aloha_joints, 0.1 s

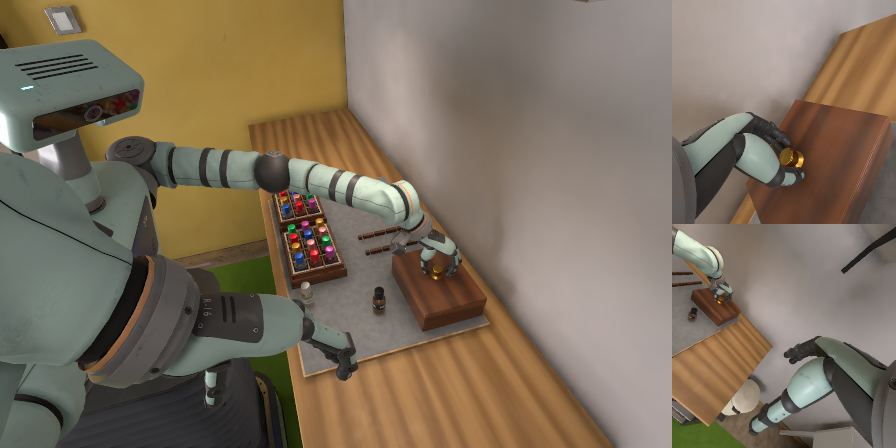R joints -36 101 101 109 151 -127 73, 336 -408 419, 0 0 -100, 100 0 0, 81, tips 13 -10 103, 18 89 104, 3 90 105. L joints 96 8 -64 38 76 -68 51, 682 -88 89, 0 0 -100, -94 35 0, 33, tips 13 -17 105, 18 -62 106, 3 -62 105. Torso joints 184. Base. Camera 360 -557 685, 16 75 -64, 96 -27 -7
[1.679, 0.141, -1.110, 0.662, 1.331, -1.183, 0.895, 0.41, 0.013, -0.017, 0.105, 0.018, -0.062, 0.106, 0.003, -0.062, 0.105, -0.635, 1.762, 1.764, 1.895, 2.627, -2.209, 1.278, 1.00, 0.013, -0.010, 0.103, 0.018, 0.089, 0.104, 0.003, 0.090, 0.105, 0.184, 0.000, 0.000, 0.000]

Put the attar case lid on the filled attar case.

[1.679, 0.142, -1.110, 0.662, 1.331, -1.183, 0.895, 0.30, 0.013, -0.022, 0.105, 0.018, -0.056, 0.106, 0.003, -0.058, 0.105, -0.635, 1.762, 1.764, 1.895, 2.627, -2.209, 1.278, 1.00, 0.013, -0.010, 0.103, 0.018, 0.089, 0.104, 0.003, 0.090, 0.105, 0.184, 0.000, 0.000, 0.000]
